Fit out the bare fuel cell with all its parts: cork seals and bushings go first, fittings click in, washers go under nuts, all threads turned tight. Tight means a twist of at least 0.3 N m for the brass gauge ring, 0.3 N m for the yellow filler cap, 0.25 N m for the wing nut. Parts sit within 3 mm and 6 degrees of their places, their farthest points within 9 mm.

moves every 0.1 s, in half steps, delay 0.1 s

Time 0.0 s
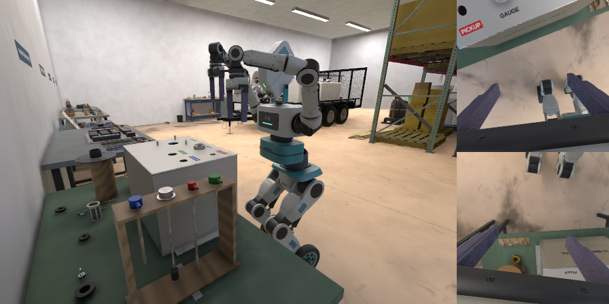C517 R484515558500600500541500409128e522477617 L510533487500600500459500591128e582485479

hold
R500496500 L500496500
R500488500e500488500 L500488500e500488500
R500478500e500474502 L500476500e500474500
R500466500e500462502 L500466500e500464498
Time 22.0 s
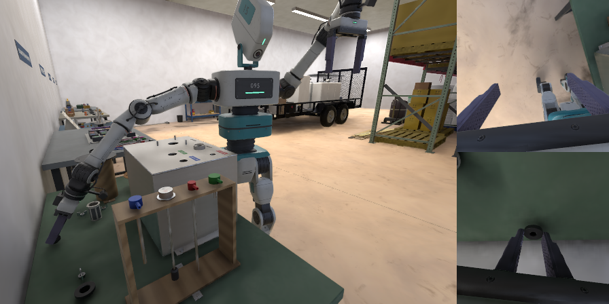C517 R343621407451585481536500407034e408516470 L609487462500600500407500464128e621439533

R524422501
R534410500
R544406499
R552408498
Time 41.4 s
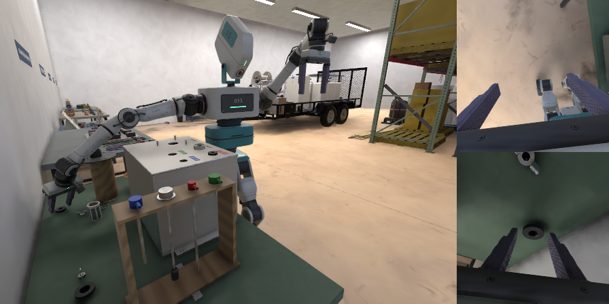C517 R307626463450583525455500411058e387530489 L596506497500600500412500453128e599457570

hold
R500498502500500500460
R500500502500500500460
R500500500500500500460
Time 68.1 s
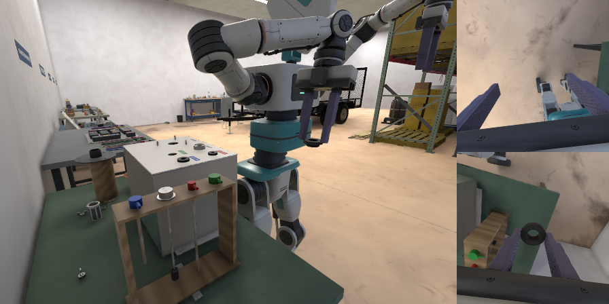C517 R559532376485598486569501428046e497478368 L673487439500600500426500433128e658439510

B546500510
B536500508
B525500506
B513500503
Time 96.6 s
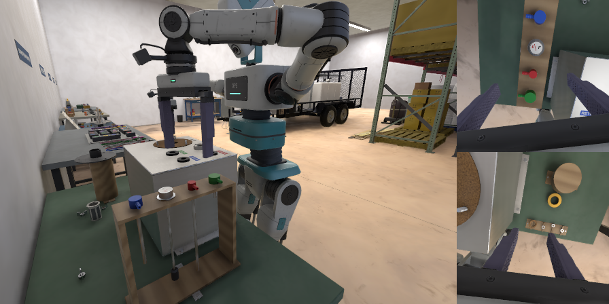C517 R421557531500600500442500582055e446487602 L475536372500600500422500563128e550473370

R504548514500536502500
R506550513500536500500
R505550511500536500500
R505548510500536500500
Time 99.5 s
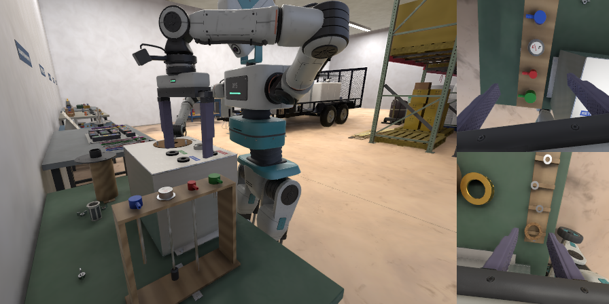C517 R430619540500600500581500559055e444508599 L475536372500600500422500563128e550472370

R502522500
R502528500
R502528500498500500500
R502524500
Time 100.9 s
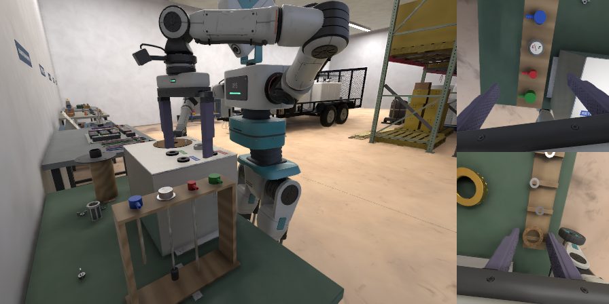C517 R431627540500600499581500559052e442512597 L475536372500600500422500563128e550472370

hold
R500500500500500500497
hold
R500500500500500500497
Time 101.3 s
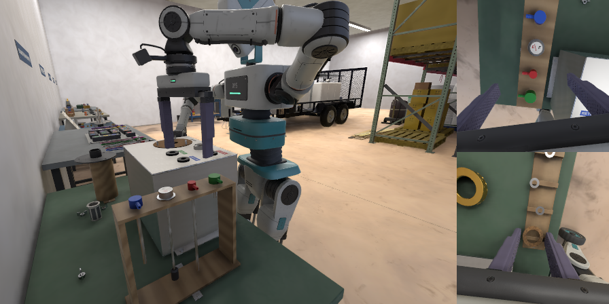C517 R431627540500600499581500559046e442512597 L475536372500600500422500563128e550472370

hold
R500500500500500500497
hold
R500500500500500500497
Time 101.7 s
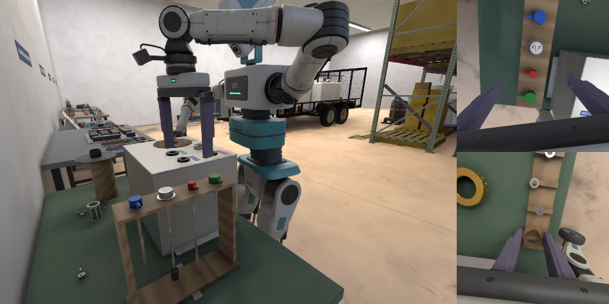C517 R431627540500600499581500559038e442512597 L475536372500600500422500563128e550472370

hold
R500500500500500500497
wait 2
R500484500
R500466500
R498450498e506472513
R496436496500498500500e508468515
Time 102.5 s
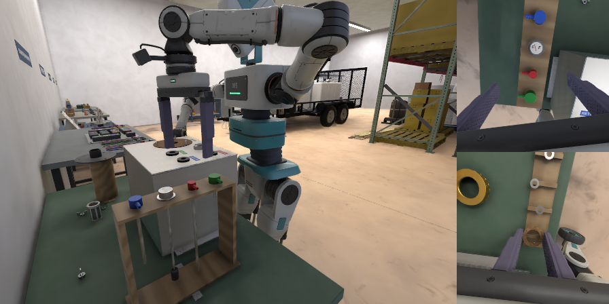C517 R431623540500600499581500559038e444509599 L475536372500600500422500563128e550472370

R493418491500494500500
R491406487502492500500
R486402483502490500500
R486402481500488500500
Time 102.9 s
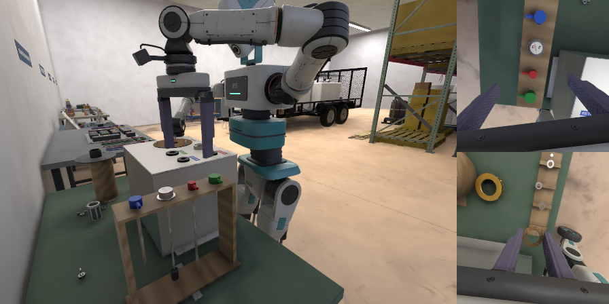C517 R429604538500600500578501563038e446502603 L475536372500600500422500563128e550473370

R486402479500488498500
R485402477502486498500
R487400475502486500500e493466493
R493400475500486500500e493464489
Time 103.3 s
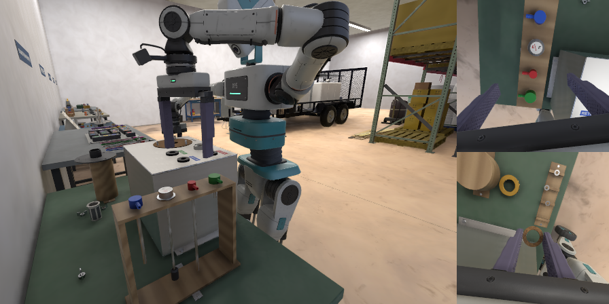C517 R426582533500600500571500570038e446496603 L475536372500600500422500563128e550473370

R499402474500484500500
R505404471500482500500
R514408466500482498500
R521414457500482498500
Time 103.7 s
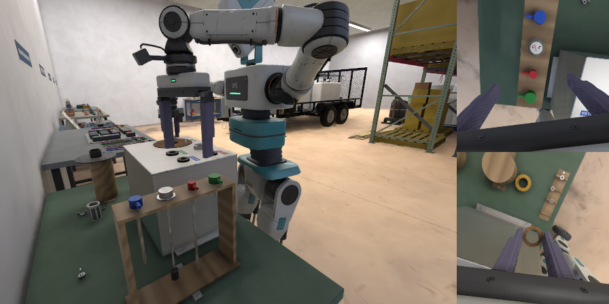C517 R426561527499600499562501578038e444489600 L475536372500600500422500563128e550473370

R532426442502482500500
R543440431502482500500e469456439
R550454424500480500500e472454433
R554466420500480500500e472460425
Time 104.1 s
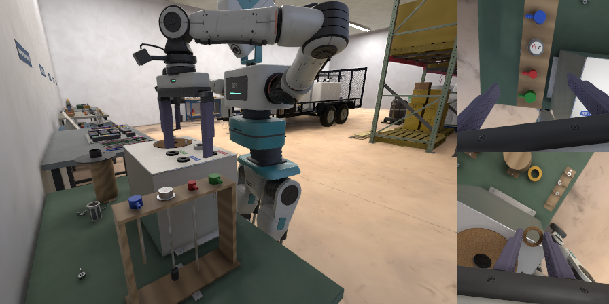C517 R434546514499600500551500586038e438480587 L475536372500600500422500563128e550473370

R555478417500482498500e473466416
R557488415500484498500e476472414
R557494415498484498500e482478411
R557500415498482498500e488480407
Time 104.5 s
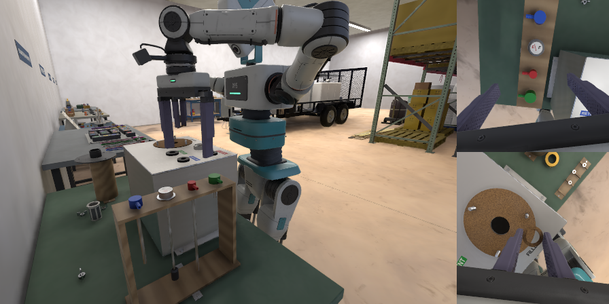C517 R447541496500600501538500592038e433473567 L475536372500600500422500563128e550473370

R555506413498484500500
R555512413498484500500
R553518414498484498500
R549524414500486498500
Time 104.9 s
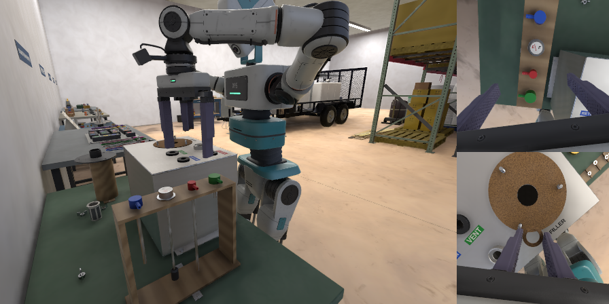C517 R459543477500600500526500596038e433471545 L475536372500600500422500563128e550472370

R545528419500488500500
R540528427498488500500
R530524444498490500500
R518516464498494500500
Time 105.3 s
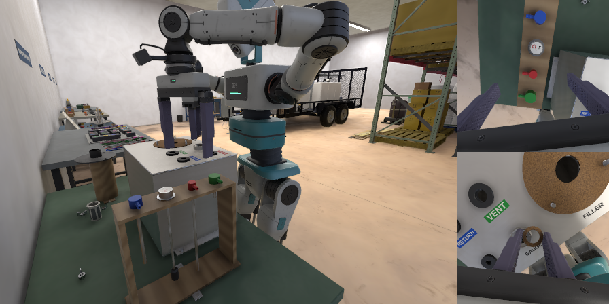C517 R469549461500600501517499599038e436473526 L475536372500600500422500563128e550472370

R508506483
hold
R500500500
hold
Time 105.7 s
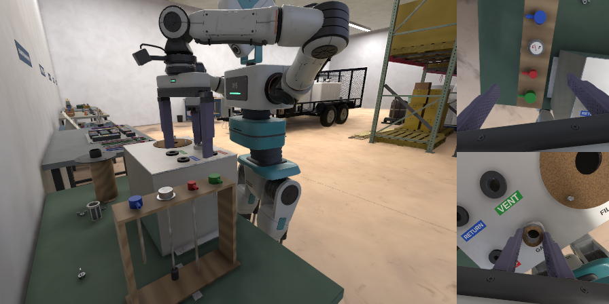C517 R470550457500600500515500599038e437474524 L475536372500600500422500563128e550473370

hold
R498506502
R498512502
R500514502
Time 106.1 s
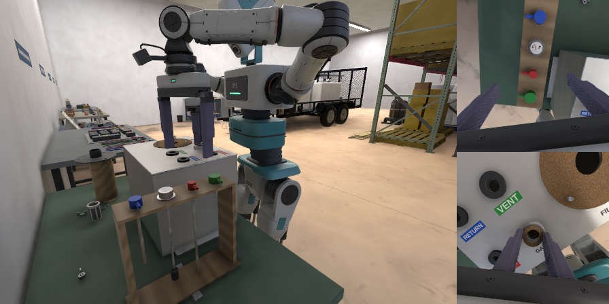C517 R470551458500600500515500599038e437474524 L475536372500600500422500563128e550473370

R500512500498500500500
R500508500
hold
hold
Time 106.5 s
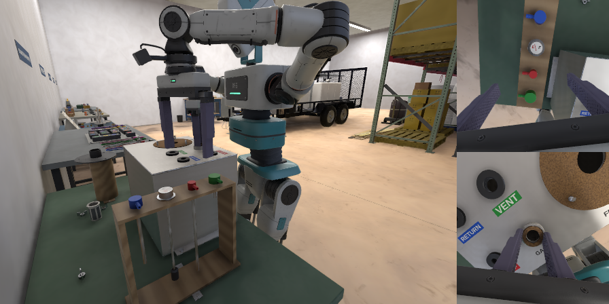C517 R470553458500600499516501599038e436475524 L475536372500600500422500563128e550473370

hold
R500500500500500500514
hold
hold
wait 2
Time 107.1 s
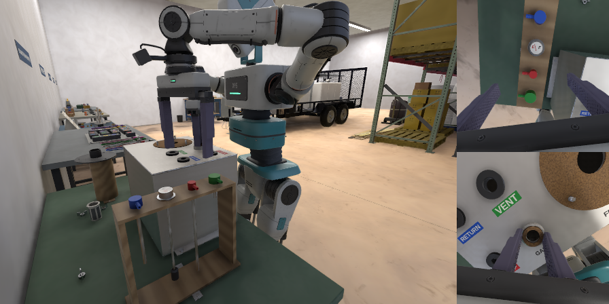C517 R470553458500600499516501599052e436475524 L475536372500600500422500563128e550473370

hold
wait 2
R498482500
R492464501500500500513
R473448507500496502500
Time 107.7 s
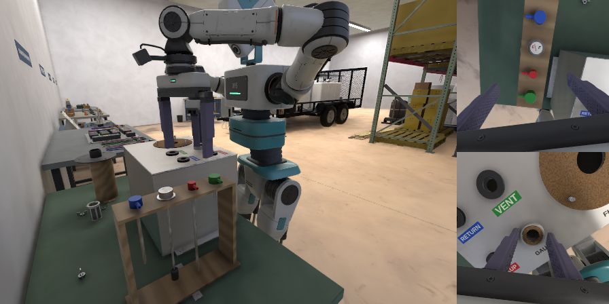C517 R470550458500600499515501599052e436473525 L475536372500600500422500563128e550473370

R449442516500494504500
R420454521499492506500
R402476527497488508500
R395492530497488508500
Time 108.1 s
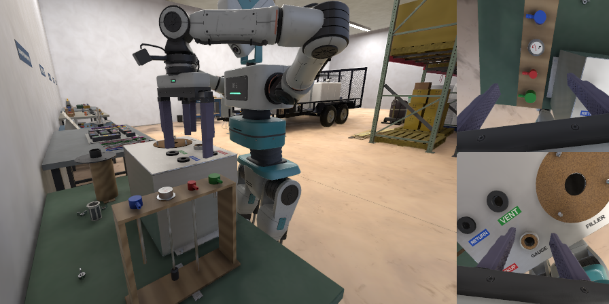C517 R457540461496600498510502599065e434471535 L475536372500600500422500563128e550473370

R392500528497488510500
R392506528499488510500
R393508530499488510500
R393510530499488510500
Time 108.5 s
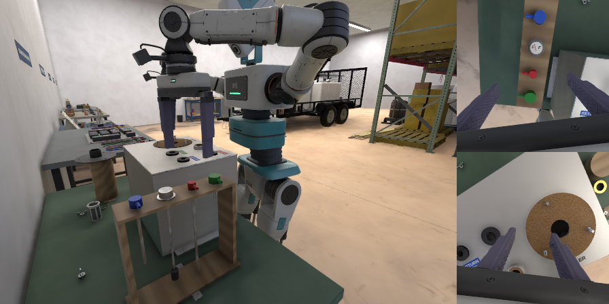C517 R433540467490599496501504600065e431475546 L475536372500600500422500563128e550473370

R393512530499488510500
R394512528499486510500
R394512528499486510500
R394514528499488512500
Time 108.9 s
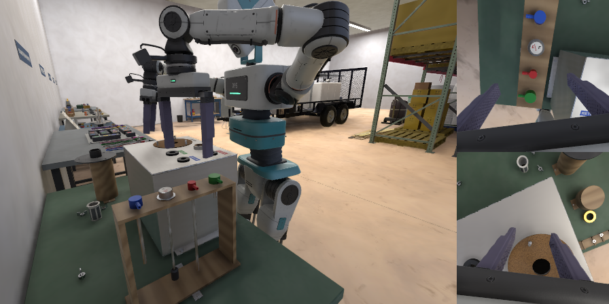C517 R410543473484599494490505599065e430479553 L475536372500600500422500563128e550473370

R393516530499488512500e498512520
R395516530497488510500
R395516530499488510500
R396520528499488512500
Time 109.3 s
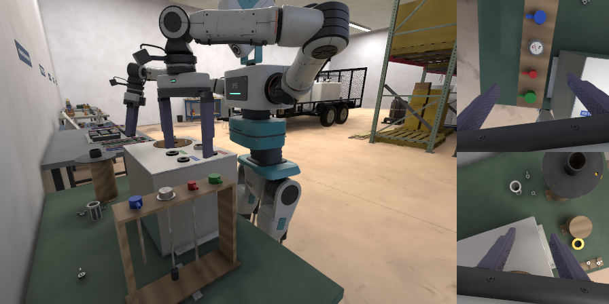C517 R387546480478597491481505598065e429483556 L475536372500600500422500563128e550473370

R396522528499488512500
R397526530499488512500
R399528529501488512500
R402530527501488512500
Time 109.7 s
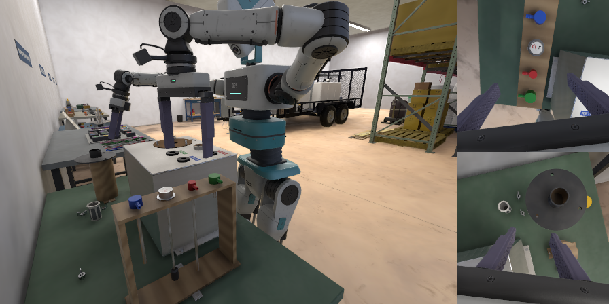C517 R364552486471595489472503596065e428489554 L475536372500600500422500563128e550473370

R410528524499488512500
R432522518499492510500
R455514511501496506500
R478506502500498504500
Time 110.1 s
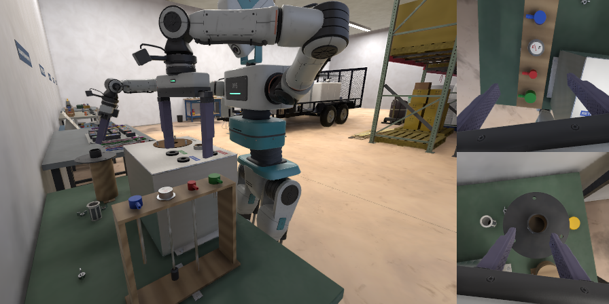C517 R347557492466593487465500594065e427494548 L475536372500600500422500563128e550473370

hold
hold
hold
hold
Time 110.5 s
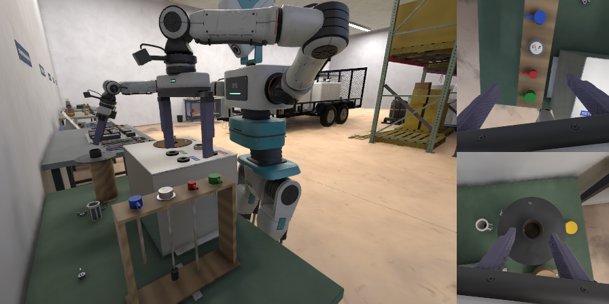C517 R345558492465593487464500593065e427494548 L475536372500600500422500563128e550473370

hold
R500498498
hold
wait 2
R496514496
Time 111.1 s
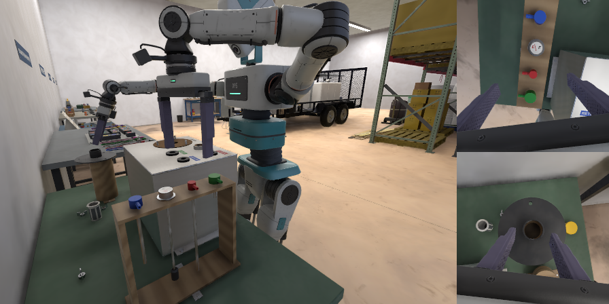C517 R345557492465593487464500593065e427494547 L475536372500600500422500563128e550473370

R492528497500498500500
R487536495
R486534498
R487532495
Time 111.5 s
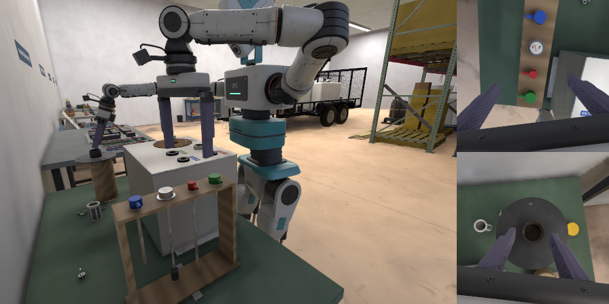C517 R343563491465593487463500593065e427498543 L475536372500600500422500563128e550473370

R490528497
R491524495
R492522497
R494514497
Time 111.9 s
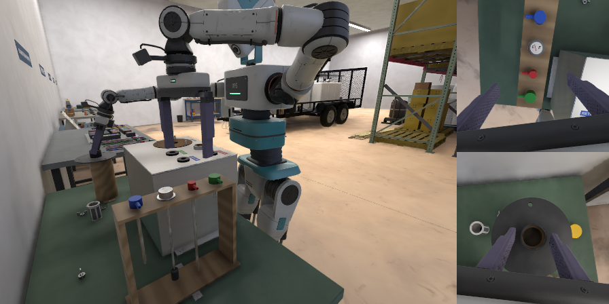C517 R341569490465593486463500593065e428502538 L475536372500600500422500563128e550473370

hold
R500500500
R500500502500500500460
R500500502500500500460
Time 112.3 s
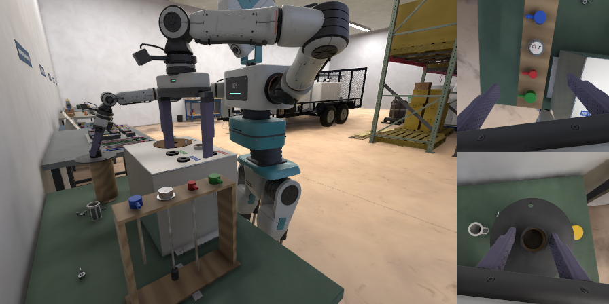C517 R340570490465593486463500593065e428502537 L475536372500600500422500563128e550473370

R500500500500500500460
hold
R500500500500500500460
R500500500500500500490
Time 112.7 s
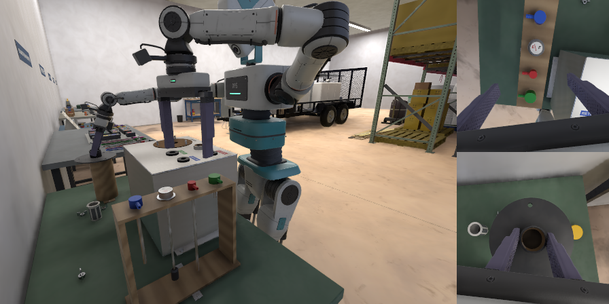C517 R340570490465593487463500593047e428502537 L475536372500600500422500563128e550473370

R500500500500500500490
R500500500500500500490
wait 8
R500486500
R502468500
R506444499
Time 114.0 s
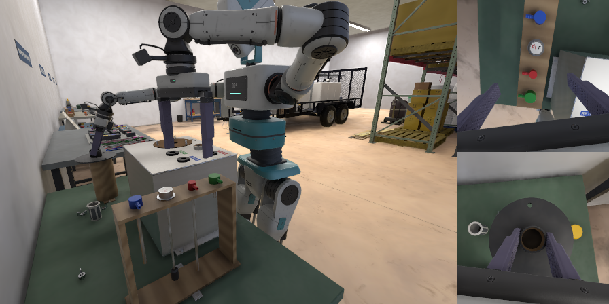C517 R340568490465593487464500593048e428501537 L475536372500600500422500563128e550473370

R516428498498500500500
R536422498
R556422496
R574432496500498500500
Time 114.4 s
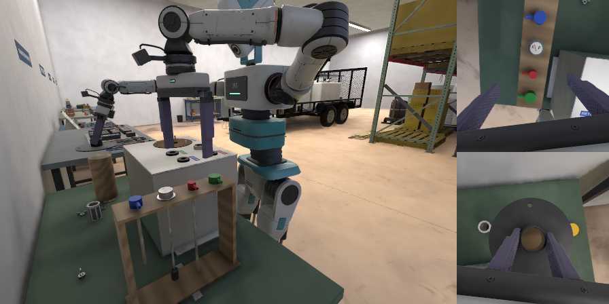C517 R347553490465593486464500593048e427491549 L475536372500600500422500563128e550473370

R586440495
R592452494e511460559
R596462491500498498500e511466547
R599470489e513474541
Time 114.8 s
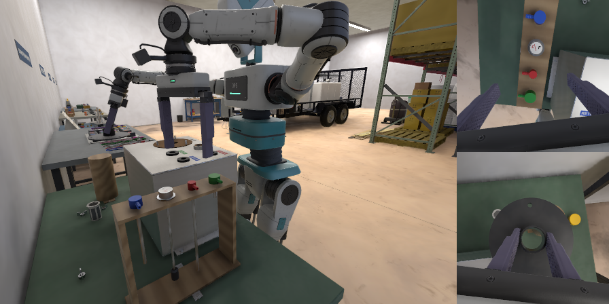C517 R367543488465593486463500593048e429483562 L475536372500600500422500563128e550473370

R601476489500498500500e512476535
R601480489500498500500
R601484487
R601488487500498498500
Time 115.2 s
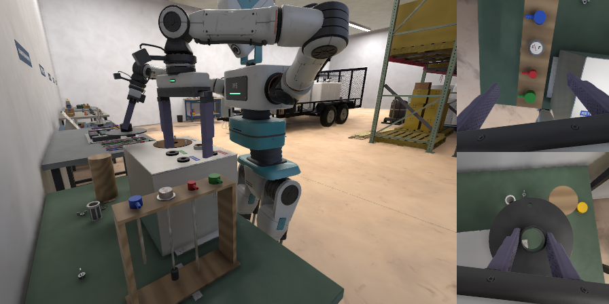C517 R388539486465592486462500592048e432479568 L475536372500600500422500563128e550473370

R601492487
R601494487500498498500
R603498487500496500500
R603506487e503482488
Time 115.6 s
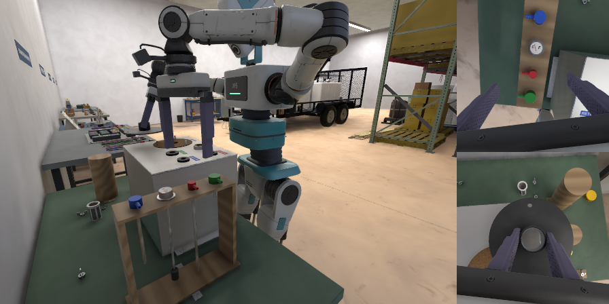C517 R410538484465593485460500592048e433476569 L475536372500600500422500563128e550473370

R601512489e502482480
R595518489500498498500e499488474
R583520491e497494472
R562516493e499492474
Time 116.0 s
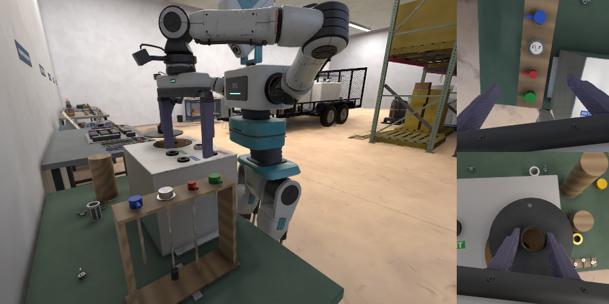C517 R430542482465593485459500591048e432474564 L475536372500600500422500563128e550473370

R542510495
R522502498
R508498499500498500500
hold
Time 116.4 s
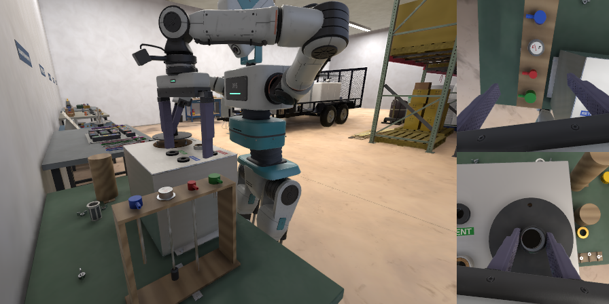C517 R436544481466593484459500591048e432473562 L475536372500600500422500563128e550473370

hold
R500504500
R500512502
R502516502502500500500
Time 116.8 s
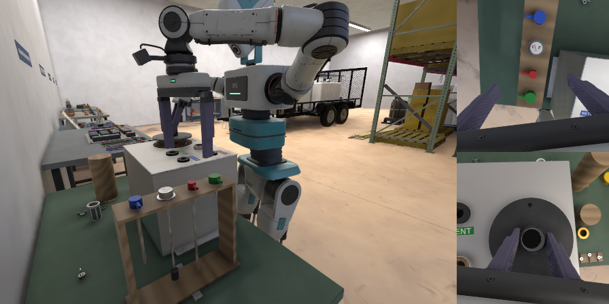C517 R436546481466593484458500591048e432474562 L475536372500600500422500563128e550473370

R502514500
R500514500
R500514500
R500514502
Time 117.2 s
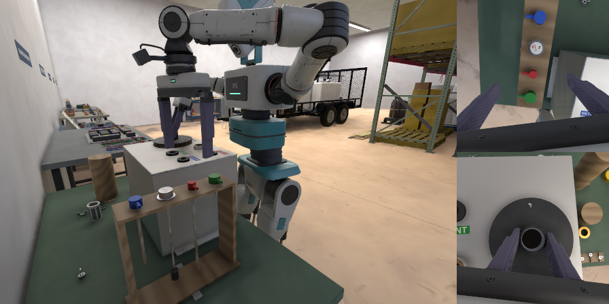C517 R436549482466593485458499591048e431475561 L475536372500600500422500563128e550473370

R502512500
R502506500
hold
hold
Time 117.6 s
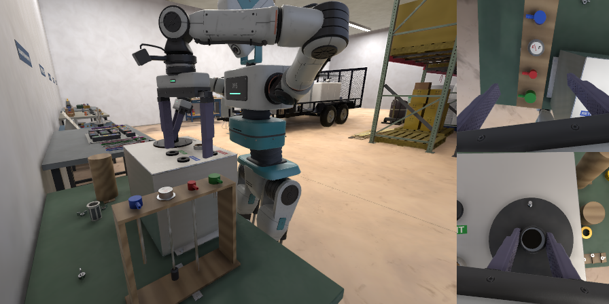C517 R436551481466593485458500591048e431477560 L475536372500600500422500563128e550473370

R500500500500500500514
hold
hold
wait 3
R504486504 L500502500500494500460
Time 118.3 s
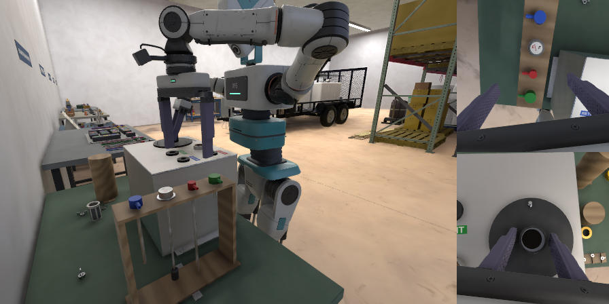C517 R436551481466593485458500591062e431477560 L475536372500600500422500563128e550473370

R511470507 L500504500500486500460
R515452510 L502506500500478500460
R514444517498500498500 L502508502500472500500
R493446531493498495500 L500510502500466500460
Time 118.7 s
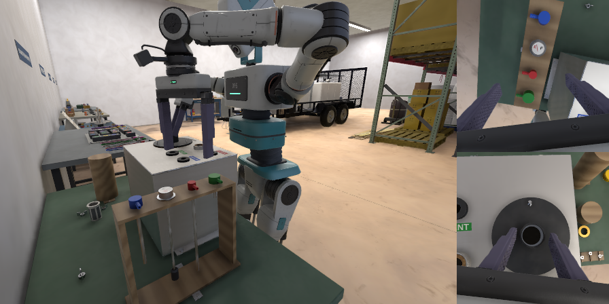C517 R439544483466593484458500591062e433473564 L476537372500600500415500552100e550473370

R471456543489498493500 L500512502500464500460
R466474542489498493500 L500512502500464500460
R475486529493498495500 L500512500500464500460
R487496511 L502512498500464500462
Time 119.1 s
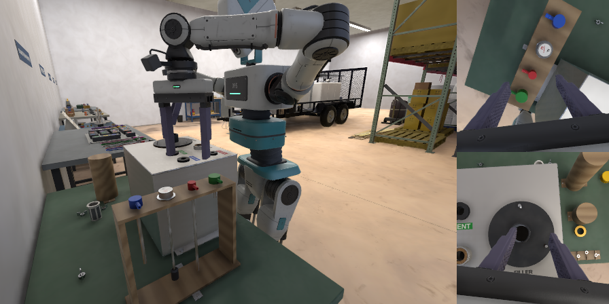C517 R433536491471593477457509590062e436476581 L476539373500600500404500528065e550474370

R494500503500500500500 L502512500500464500500e504512496
L500512500500464500500e504510496
L500512502500464500500
L502512502500464500500
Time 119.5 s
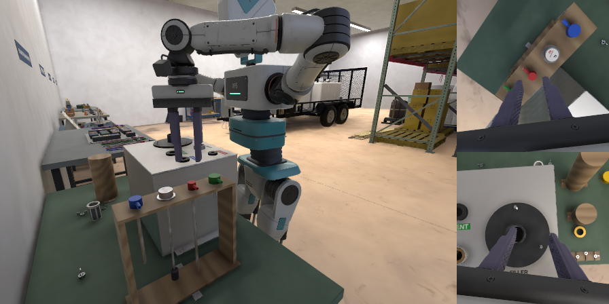C517 R432535492471593476457509590062e437477582 L476542373500600500400500500037e551475369

L502512500500464500500
L500512500500464502500
L500512502500464502500
L500512502500464500500
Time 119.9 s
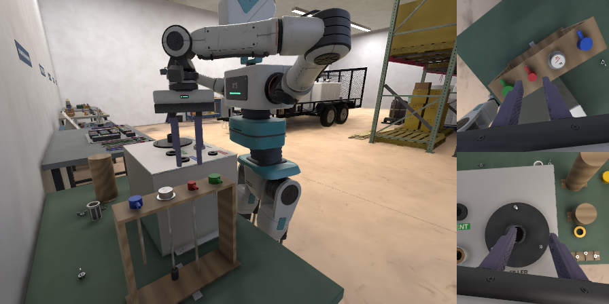C517 R432535492471593477457509590062e437477582 L476545373500600500404500473037e551476369

L500512500500464500500e500514496
L500512500500464500500
L502512500500468500500
L500508500500476500500
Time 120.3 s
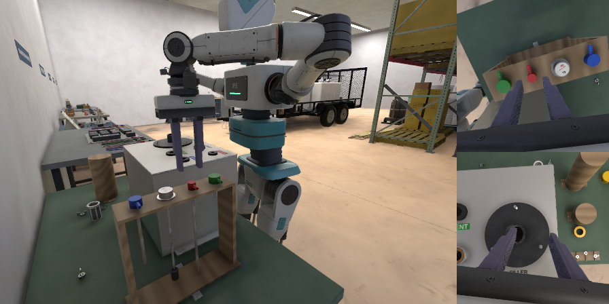C517 R432535492471593477457509590062e437477582 L476547373500600500415500448037e551478368

L500506502500484500500
L500504500500492500500
hold
hold
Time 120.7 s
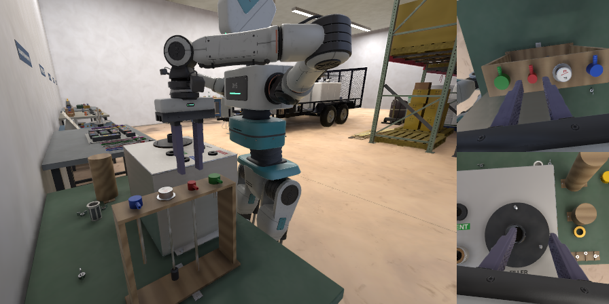C517 R432535492471593477457509590062e437477582 L476549373500600500420500439037e551478368

hold
L500514502500502500500
L500530502
L502536502500502500500
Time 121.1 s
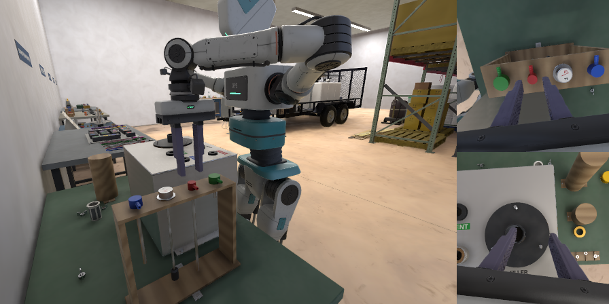C517 R432535492471593477457509590062e437477582 L476552373500600500420500440037e551479368

L500534502500502500500
L500532500500502500500
L500528500
hold
